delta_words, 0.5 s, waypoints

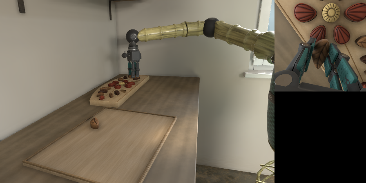R -28 274 1299, -1 100 -1, -43 1 90, 31. Base. Camera 362, -1 29 96, 100 2 0

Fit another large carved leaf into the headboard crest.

R right 10 down 15 away 56 ccw 5 close 10 B500500500
